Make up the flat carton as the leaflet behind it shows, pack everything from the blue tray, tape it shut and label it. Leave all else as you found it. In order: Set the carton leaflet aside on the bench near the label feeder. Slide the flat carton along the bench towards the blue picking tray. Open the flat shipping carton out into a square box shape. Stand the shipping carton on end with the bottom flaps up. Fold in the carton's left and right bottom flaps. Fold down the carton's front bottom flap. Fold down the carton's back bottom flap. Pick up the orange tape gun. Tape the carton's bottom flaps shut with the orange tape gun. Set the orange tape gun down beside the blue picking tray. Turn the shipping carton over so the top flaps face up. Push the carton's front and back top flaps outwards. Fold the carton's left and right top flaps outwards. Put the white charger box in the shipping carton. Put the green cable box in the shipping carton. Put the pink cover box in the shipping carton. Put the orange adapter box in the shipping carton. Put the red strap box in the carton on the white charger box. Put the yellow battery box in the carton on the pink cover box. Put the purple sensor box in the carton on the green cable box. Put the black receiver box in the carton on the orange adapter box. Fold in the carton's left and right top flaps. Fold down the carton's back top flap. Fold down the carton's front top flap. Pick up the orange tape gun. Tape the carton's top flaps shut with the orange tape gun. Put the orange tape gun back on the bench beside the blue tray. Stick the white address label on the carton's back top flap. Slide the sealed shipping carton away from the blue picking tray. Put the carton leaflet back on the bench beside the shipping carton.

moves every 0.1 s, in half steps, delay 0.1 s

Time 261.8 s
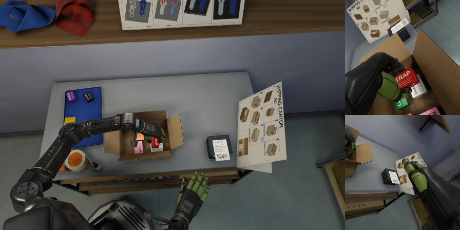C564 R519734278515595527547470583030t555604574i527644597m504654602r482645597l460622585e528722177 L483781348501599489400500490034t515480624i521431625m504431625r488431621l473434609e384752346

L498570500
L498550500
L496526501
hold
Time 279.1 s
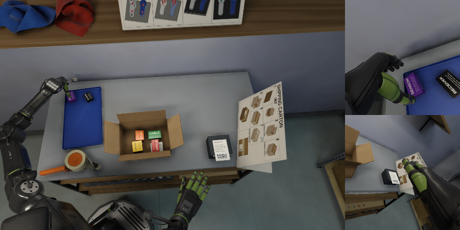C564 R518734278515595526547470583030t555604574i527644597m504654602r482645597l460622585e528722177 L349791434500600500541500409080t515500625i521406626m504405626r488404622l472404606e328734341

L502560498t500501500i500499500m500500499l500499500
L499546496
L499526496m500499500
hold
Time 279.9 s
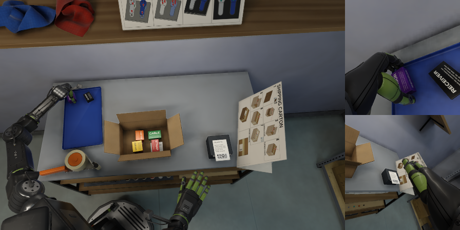C564 R518734278515595526547470583030t555604574i527644597m504654602r482645597l460622585e528722177 L349802434500600500541500409081t515501625i521405626m504405625r488405622l472405607e330738341

L502498498
L503498495
Li500501500
hold
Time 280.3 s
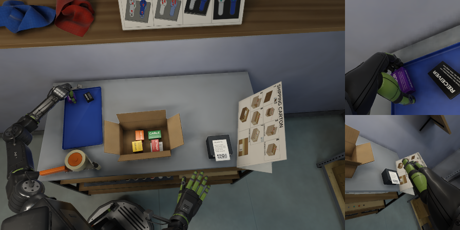C564 R518734278515595526547470583030t555604574i527644597m504654602r482645597l460622585e528722177 L349802433500600500541500409081t515501625i521405625m504405625r488405622l472405607e330738341

L500496498
hold
Lt500497499i500508500m500506500r500504500l500505502
hold
Lt500496500r500504500l500505502
Lt500494500i500507500m500505500r500504500l500505501
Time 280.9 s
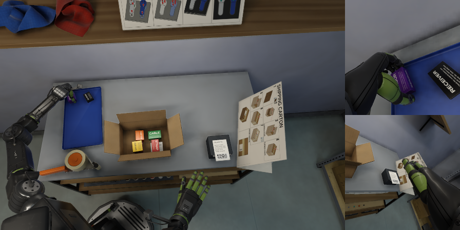C564 R518734278515595526547470583030t555604574i527644597m504654602r482645597l460622585e528722177 L349802433500600500541500409070t515497624i521413625m504411625r488409622l472411609e331738341

Lt500494500i500506500m500505500r500504500
Li500506500m500505500r500504500l500503500
Lt500501500i500501500m500505500r500504500l500503499
Lm500505500r500505500l500503500
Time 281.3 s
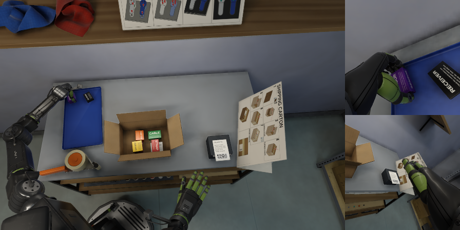C564 R518734278515595526547470583030t555604574i527644597m504654602r482645597l460622585e528722177 L349802433500600500541500409064t515495624i521416625m504416625r488414622l472416609e331738341

Lt500497500i500502500m499500500r500508500l500504500
Lt500489500i500504500r500507500
Lt500483500i500507500m500501500
Lt500482499i500508500m500503500r500501500
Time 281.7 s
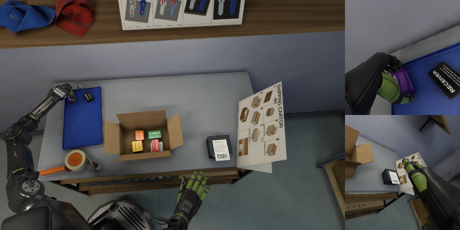C564 R518734278515595526547470583030t555604574i527644597m504654602r482645597l460622585e528722177 L349802433500600500541500409061t516493624i521417625m504416625r487418622l472419609e331738341

Lr500502499
Li500509500m500504500l500501500
hold
Li500510499
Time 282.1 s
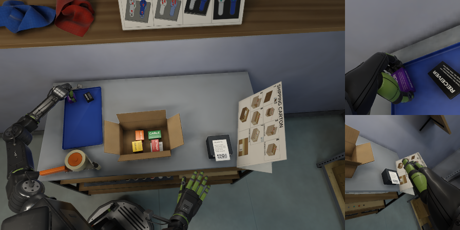C564 R518734278515595526547470583030t555604574i527644597m504654602r482645597l460622585e528722177 L349802433500600500541500409060t516492624i521417625m504417625r487417621l472420609e331738341

Lt499485499
L499482496
L499444496
L513414490500504500500
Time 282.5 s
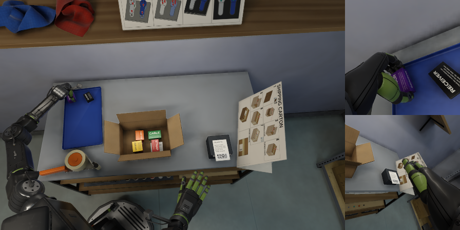C564 R518734278515595526547470583030t555604574i527644597m504654602r482645597l460622585e528722177 L349798433500600500541500409060t515492624i521417625m504417625r487417621l472420609e329736341

L539412476500516500500
L567426462500530500500
L586436451500538500500
L595440446500540500500
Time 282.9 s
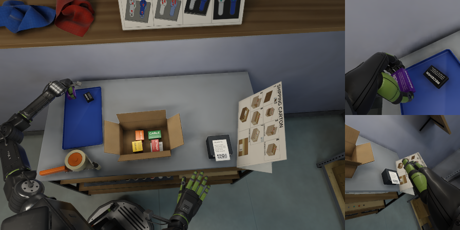C564 R518734278515595526547470583030t555604574i527644597m504654602r482645597l460622585e528722177 L362781426500600500523500403060t515492624i521417625m504417625r487417621l472420609e324730339

L599442445500542500500
L599442443500542498500
L599442443500542498500
L599442445500542500500
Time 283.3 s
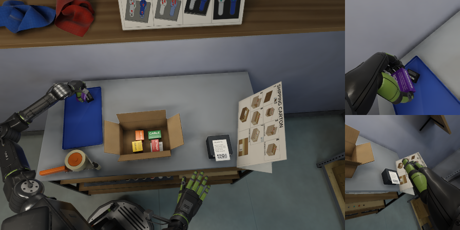C564 R518734278515595526547470583030t555604574i527644597m504654602r482645597l460622585e528722177 L387768413500600501488501401060t515492624i521417625m504417625r487417621l472420609e324728339

L599444445498542500500e529504520
L599442445498544500500e538508523
L599442443500544500500e546512526
L597442444500542498500e552510527
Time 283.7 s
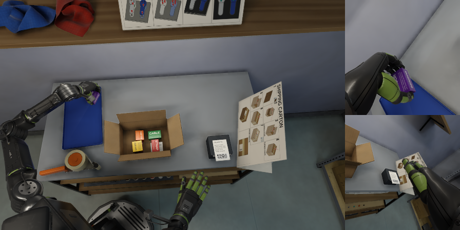C564 R518734278515595527547470583030t555604574i527644597m504654602r482645597l460622585e528722177 L406757403499600500460500408060t515492624i521417625m504417625r487417621l472420609e332730344

L597442446500542500500e563508529
L599442445500542500500e571502530
L599446443500542500500
L599452443500542500500
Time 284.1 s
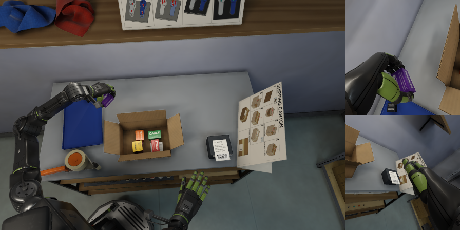C564 R518734278515595526547470583030t555604574i527644597m504654602r482645597l460622585e528722177 L428745392499600501433500426060t515492624i521417625m504417625r487417621l472420609e347731351

L601466443500544498500
L605480441500544498500
L607490440500546500500
L605500441500546500500
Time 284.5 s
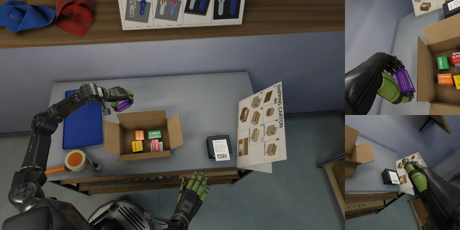C564 R519734278515595526547470583030t555604574i527644597m504654602r482645597l460622585e528722177 L454741378499600500410500456060t515492624i521417625m504417625r487417621l472420609e366731354

L599518443500542500500
L590540449500538498500
L579568456500534498500
L564590465500528498500
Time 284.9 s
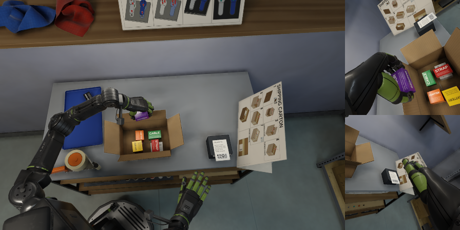C564 R519734278515595527547470583030t555604574i527644597m504654602r482645597l460622585e528722177 L472750368500600500402500480060t515492624i521417625m504417625r487417621l472420609e382735352

L547602475500520500500
L532608485500512500500
L517610494e500546484
L506606497e492544485
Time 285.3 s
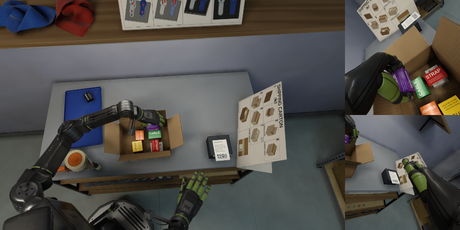C564 R519734278515595527547470583030t555604574i527644597m504654602r482645597l460622585e528722177 L480773364499600500400499491060t515492624i521417625m504417625r487417621l472420609e386745349

L500596500e490542483
L498582500e494536485
L498562500e496524488
L498542500e499518490
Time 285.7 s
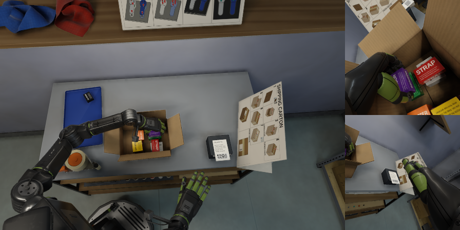C564 R519734278515595527547470583030t555604574i527644597m504654602r482645597l460622585e528722177 L480792364499600500400499491060t515492624i521417625m504417625r487417621l472420609e384753346

L496518499
L496502499
hold
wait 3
L496498501
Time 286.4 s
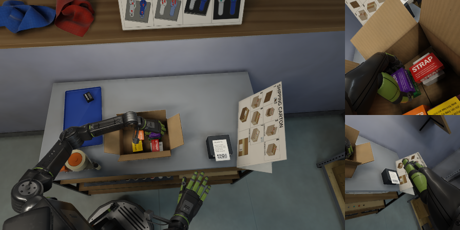C564 R519734278515595527547470583030t555604574i527644597m504654602r482645597l460622585e528722177 L480795364499600500400500491060t515492624i521417625m504417625r487417621l472420609e384754345

hold
L496500501
Lm500504499r501502500
hold
Lt500487499i500508500m500503499
Lt500495500i500503500m500501500r500501500
Lt500501500i500499500m500499500r499500500l500499500
Lt500503500i500497500m500497500r499497500l500497500
Lt500504500i500495500m500495500r500495500
Lt500509500i500488500m500489500r500489500l500489498
Lt500507500i500490500m500491500l501489498
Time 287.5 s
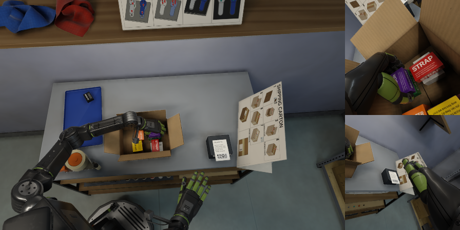C564 R519734278515595527547470583030t555604574i527644597m504654602r482645597l460622585e528722177 L480795365499600500400499491071t515498624i521411625m504411625r487411622l472415609e384754345

Lt500504500i500494500
hold
Lt500499500i500501500l500498499
L498494500l499498499
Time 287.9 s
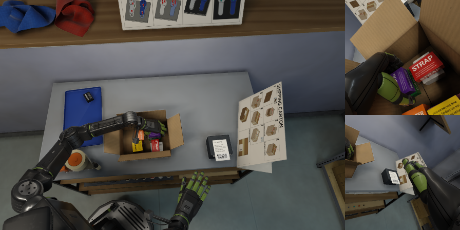C564 R519734278515595527547470583030t555604574i527644597m504654602r482645597l460622585e528722177 L480795365499600500400499491081t515502624i521405625m504405625r487405621l473406607e384754345

L498466500
L498430498l500500501
L494400499
L486386502l500499500
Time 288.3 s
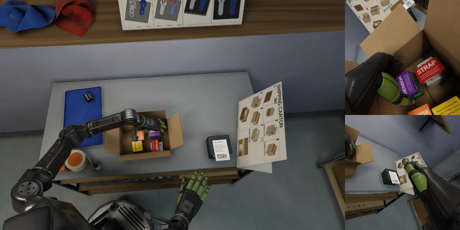C564 R519734278515595527547470583030t555604574i527644597m504654602r482645597l460622585e528722177 L480782365500600500400500491081t515501624i521406625m504405625r487405621l472405607e384749347

L477382509
L471386520498498500500
L457400538496496503500l500499500
L445412556495494505500
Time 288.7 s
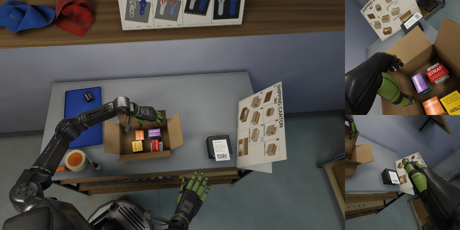C564 R519734278515595527547470583030t555604574i527644597m504654602r482645597l460622585e528722177 L472756371498600499401498488081t515501624i521406625m504405625r487405621l472404607e383739351

L431428570493492505500
L424442575492492503500e469454512
L414458579494490503500e463464509
L408474580496488503500e463474507
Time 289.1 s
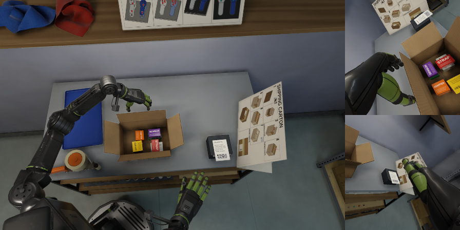C564 R519734278515595527547470583030t555604574i527644597m504654602r482645597l460622585e528722177 L458745386496600494402495483081t515501624i521406625m504405625r487405621l472404607e377729354

L404490576496488501500
L400502575496486501500
L399512569498486500500
L398522565500486500500
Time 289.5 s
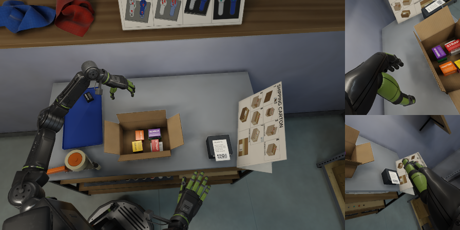C564 R518734278515595527547470583030t555604574i527644597m504654602r482645597l460622585e528722177 L436745402497600491404494473081t515501624i521406625m504405625r487405621l472404607e366727354

L396530561502486500500
L397538557504486499500
L398544551504484499500
L399550545504484499500
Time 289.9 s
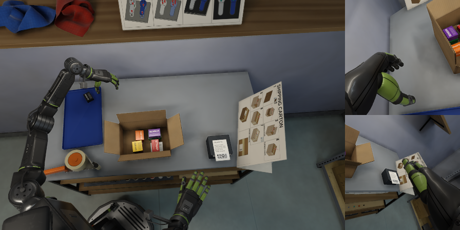C564 R518734278515595527547470583030t555604574i527644597m504654602r482645597l460622585e528722177 L414754415498600492407496462081t515501624i521406625m504405625r487405621l472404607e355730353

L401558540504486499500
L402564538506486499500
L406570534506486499500e455514482
L409574529506486499500e459514482
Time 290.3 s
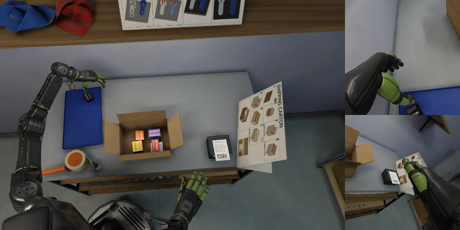C564 R518734278515595527547470583030t555604574i527644597m504654602r482645597l460622585e528722177 L390770425500600496413498451081t515501624i521406625m504405625r487405621l472404607e344733349

L411576527508486501500
L415576524508488501500
L443550514504492499500
L479518505502496500500
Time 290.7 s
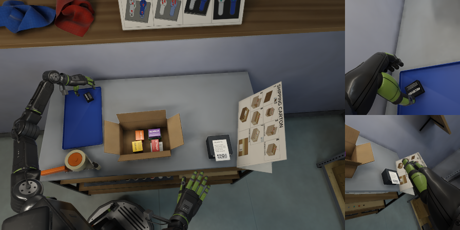C564 R518734278515595526547470583030t555604574i527644597m504654602r482645597l460622585e528722177 L375784430500600500417500445081t515501624i521406625m504405625r487405621l472404607e339737346

hold
L503496495
hold
Lt500496500i500504500m500504500r500504500l500501500
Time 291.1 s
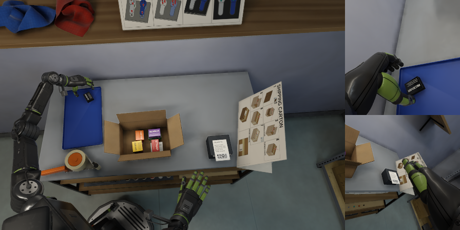C564 R518734278515595526547470583030t555604574i527644597m504654602r482645597l460622585e528722177 L375784430500600500417500445081t515501624i521406625m504405625r487405621l472404607e338737346

L500504498t500487500i500512500m500512500r500512500l500508503
L500514498t500494500i500501500m500504500r500506500l500506502
L499520496t500494500i500503500m500501500r500506500l500507502
L499520496t500496500i500504500m500504500r500504500l500506501
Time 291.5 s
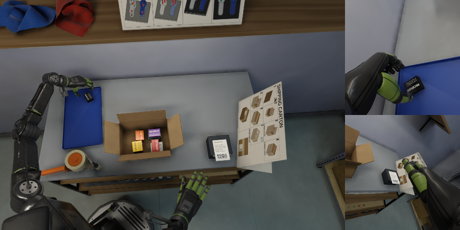C564 R518734278515595526547470583030t555604574i527644597m504654602r482645597l460622585e528722177 L375787430500600500417500445067t515493624i521411625m504411625r487413622l472411609e339738346

L499518496t500495500i500506500m500503500r500504500l500504500
L499518496t500499500i500502500
L499520496t500498500i500501500m500501500
L502522498t500492500i500504500m500502500
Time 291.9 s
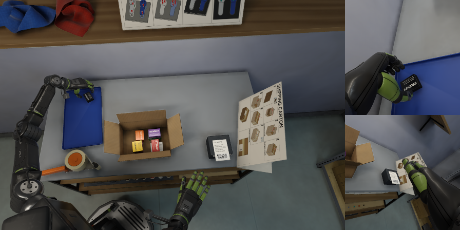C564 R518734278515595526547470583030t555604574i527644597m504654602r482645597l460622585e528722177 L375792430500600500417500445059t515489624i521416625m504415625r487417622l472415609e340740345

L502534498t500499500i500501500m500501500
L500548498i500501500m500502500
L500550498
L499542496
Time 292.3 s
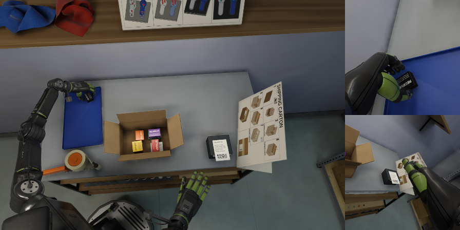C564 R518734278515595526547470583030t555604574i527644597m504654602r482645597l460622585e528722177 L375803430500600500417500445055t515488624i521418625m504417625r487417622l472415609e343744346

L499524496t500501500
hold
hold
hold
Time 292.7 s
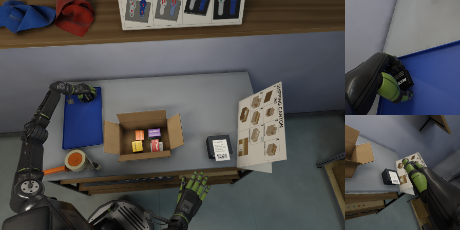C564 R518734278515595526547470583030t555604574i527644597m504654602r482645597l460622585e528722177 L375805430500600500417500445055t515488624i521418625m504417625r487417622l472415609e344745346

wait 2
Lt500495500i500505500m500505500r500505500l500506500
hold
Li500505500m500505500r500505500l500506500
Lt500496500i500505500m500505500r500505500l500506500
Lt500496500i500505500m500505500r500505500l500506500
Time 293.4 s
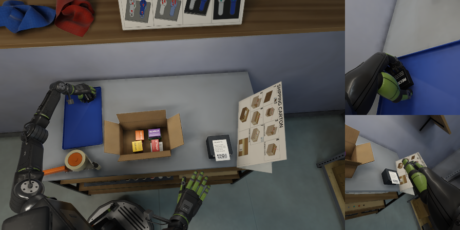C564 R518734278515595526547470583030t555604574i527644597m504654602r482645597l460622585e528722177 L375805430500600500417500445047t515485624i521423625m504422625r487422622l472422609e344745346

Lt500496500i500505500m500505500r500505500l500506500
Lt500496500i500505500m500505500r500505500l500505500
Lt500499500i500505500m500505500r500505500l500505500
Lt499500500i500501500m500505500r500505500l500505500
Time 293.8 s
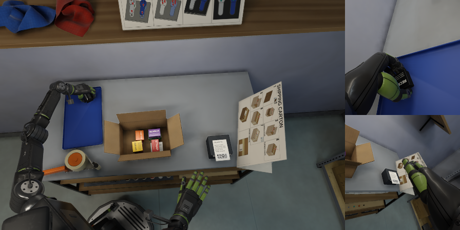C564 R518734278515595526547470583030t555604574i527644597m504654602r482645597l460622585e528722177 L375805430500600500417500445039t515483625i521429626m504429625r487429622l472429609e344745346

Lt500494499i500502499m500500499r500502500l500502500
Lt500487498i500504499m500500499
Lt501481497i500507499m500501499r500501500l501500500
Lt500483497
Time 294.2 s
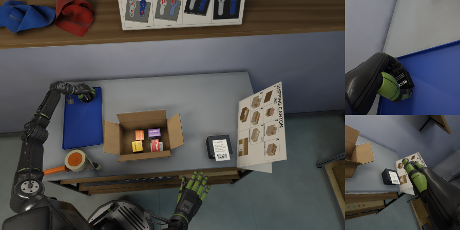C564 R518734278515595526547470583030t555604574i527644597m504654602r482645597l460622585e528722177 L375805430500600500417500445038t516483624i521429625m504429625r487430622l472431609e344745346

Li500509498m500504499r501502499
Lr501503499
hold
Lr500502500l500501500
L500482498
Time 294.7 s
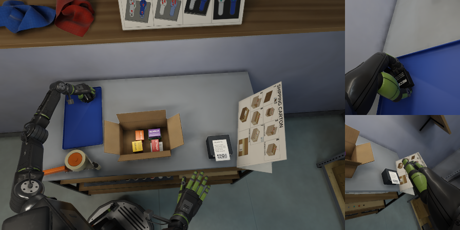C564 R518734278515595526547470583030t555604574i527644597m504654602r482645597l460622585e528722177 L375805430500600500417500445037t516481624i521429625m504429625r488430622l472431609e344745346

L500444498
L514414496500502500500
L545414490500506498500
L578430481500510498500e505480507
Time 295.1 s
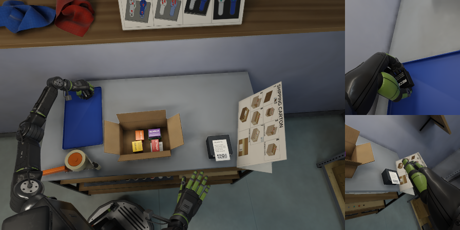C564 R518734278515595526547470583030t555604574i527644597m504654602r482645597l460622585e528722177 L379791429500600500416500446037t516481624i521430625m503429625r487430622l472431609e341741346

L599440474499512496500
L609444468499512496500
L610446462499514496500
L607444455501514496500
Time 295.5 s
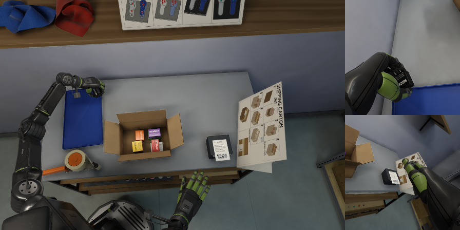C564 R518734278515595526547470583030t555604574i527644597m504654602r482645597l460622585e528722177 L405778422503600499410503456037t516481624i521430625m503429625r487430622l472431609e345739348

L602446447501514496500t498485497r500503499
L599446442500514498500
L596444436500514498500
L591442432500514498500e532488512
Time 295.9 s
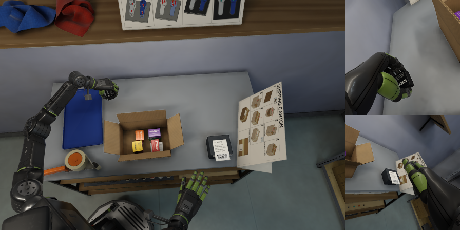C564 R518734278515595526547470583030t555604574i527644597m504654602r482645597l460622585e528722177 L427766409505600500406504466037t516481624i521430625m503429625r487430622l472431609e351739350

L586444425500516500500
L582444420500516500500
L575444415500514500500
L568448410500514502500
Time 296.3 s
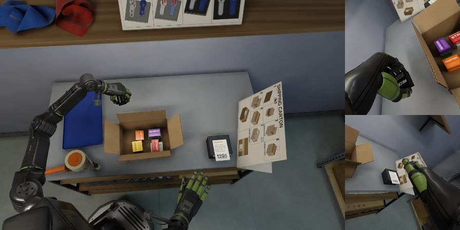C564 R518734278515595526547470583030t555604574i527644597m504654602r482645597l460622585e528722177 L442756394504600499403504475037t516481624i521430625m503429625r487430622l472431609e359736352

L563460402500516502500
L558482397500516502500
L548514396501514504500
L535550406501512504500
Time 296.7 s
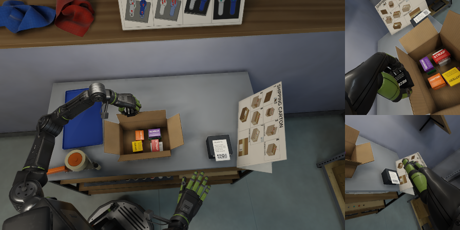C564 R519734278515595527547470583030t555604574i527644597m504654602r482645597l460622585e528722177 L456754370501600500401501487037t516481624i521430625m503429625r487430622l472431609e366737353

L519582435501508504500e494538489
L505600463500504502500e482540486
L494608485e475542483
L491608495
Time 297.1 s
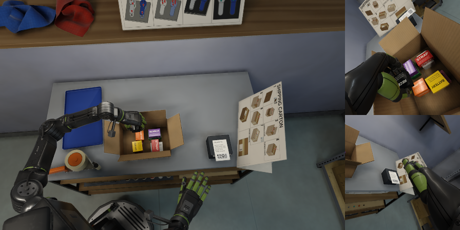C564 R519734278515595527547470583030t555604574i527644597m504654602r482645597l460622585e528722177 L458773362499600500400499490037t515481624i521430625m503429625r487430622l472431609e363746350

L494598499
L498584498
L500564500
L500544500
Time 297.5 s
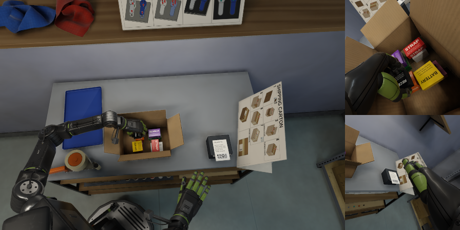C564 R519734278515595527547470583030t555604574i527644597m504654602r482645597l460622585e528722177 L457792362500600500400500490037t515481624i521430625m503429625r487430622l472431609e360753346

L498520498
hold
hold
Lt499487498i499507499m501502500r501502499
Lt499495500i500503500m500501500r500501500
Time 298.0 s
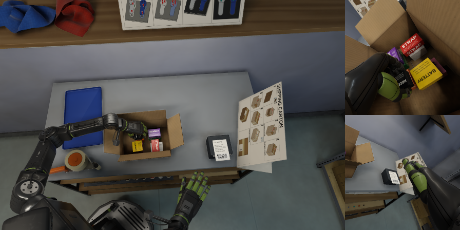C564 R519734278515595527547470583030t555604574i527644597m504654602r482645597l460622585e528722177 L457794362500600500400500490037t515482624i521430625m504429625r487430622l472431609e360754346

Lt500501500i500499500m500499500r500499500l500499500
Lt500503500i500497500m500497500r500497500l500497500
Lt500504500i500495500m500495500r500495500l500495500
Lt500508500i500489500m500490500r500488500l500489500
